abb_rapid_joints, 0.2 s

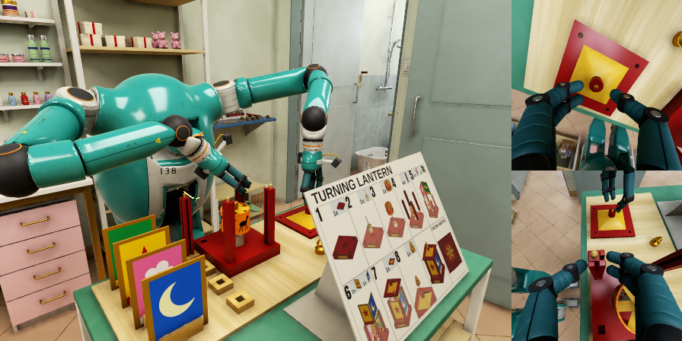R joints 76 49 -60 126 80 -54 91, 348 62 162, 2 70 -71, 100 -2 1, 27, tips 0 -23 145, 12 22 146, -12 22 146. L joints 98 80 -95 116 -85 70 -14, 414 281 92, 0 0 -100, 37 -93 0, 38, tips 0 28 145, 12 -27 147, -12 -27 146. Torso joints 470. Base. Camera 1000 -416 459, -74 61 -30, 64 77 -1
T_ROB_R: MoveAbsJ [75.5,49.2,-59.6,126.2,79.7,-53.8,91.0], vmax, fine, tool0;
T_ROB_R: g_MoveTo 27.4;
T_ROB_R: Set_thumb [0.0,-22.7,145.0];
T_ROB_R: Set_index [11.5,21.7,146.4];
T_ROB_R: Set_middle [-11.5,21.8,146.4];
T_ROB_L: MoveAbsJ [97.9,80.2,-95.2,116.4,-85.2,69.7,-13.5], vmax, fine, tool0;
T_ROB_L: g_MoveTo 38.0;
T_ROB_L: Set_thumb [0.0,28.1,145.5];
T_ROB_L: Set_index [11.5,-26.7,146.6];
T_ROB_L: Set_middle [-11.5,-27.2,146.4];
Set_torso [470.1];
Set_base [0.0,0.0,0.0];

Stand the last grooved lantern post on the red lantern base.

T_ROB_R: MoveAbsJ [77.4,49.7,-57.9,126.5,82.2,-55.0,91.6], vmax, fine, tool0;
T_ROB_R: g_MoveTo 29.2;
T_ROB_R: Set_thumb [0.0,-23.3,144.9];
T_ROB_R: Set_index [11.5,22.6,146.4];
T_ROB_R: Set_middle [-11.5,22.6,146.4];
T_ROB_L: g_MoveTo 37.8;
T_ROB_L: Set_thumb [0.0,28.2,145.6];
T_ROB_L: Set_index [11.5,-26.6,146.6];
T_ROB_L: Set_middle [-11.5,-27.3,146.3];
Set_base [0.0,-0.1,0.0];
